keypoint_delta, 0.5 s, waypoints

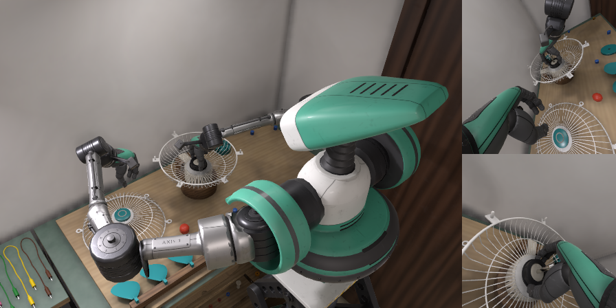R -78 1019 1095, -2 100 0, -34 0 94, 49, tips 15 14 124, 24 78 126, 6 80 126, -10 41 57, -22 40 52. L -279 925 909, 0 100 -1, -35 -1 -94, 26, tips 15 -26 124, 24 -67 125, 6 -67 125, -10 -40 66, -21 -39 59. Base. Camera 1159, 2 67 75, 100 -4 0

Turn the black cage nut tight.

R500502500447499521558501480t500518497i499491499m499488497r499502498l500502498 L500500500499500496502500504t500500500m500500500r500500500l500500499 B500500500
